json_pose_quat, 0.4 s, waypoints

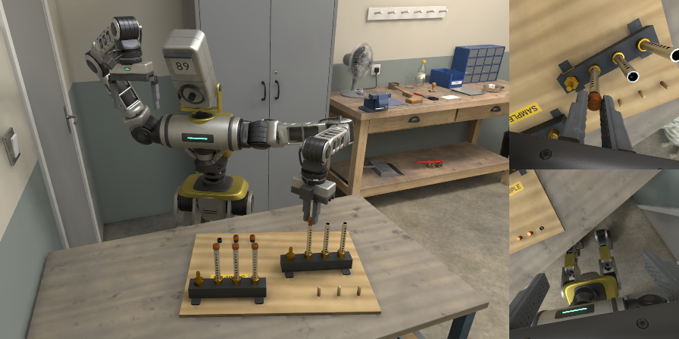R 324 -108 473, 0 0 -100, 0 -100 0, 110. L 424 415 192, 0 -1 -100, 50 87 0, 16. Base. Camera 1322 394 770, -89 -14 -43, -15 99 -1
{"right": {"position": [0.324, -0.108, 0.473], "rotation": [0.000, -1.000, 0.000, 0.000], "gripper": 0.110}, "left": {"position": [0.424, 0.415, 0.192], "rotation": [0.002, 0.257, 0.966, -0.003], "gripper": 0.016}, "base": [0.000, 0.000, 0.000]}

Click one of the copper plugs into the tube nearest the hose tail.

{"left": {"position": [0.424, 0.415, 0.175], "rotation": [0.000, 0.257, 0.966, 0.001], "gripper": 0.000}}
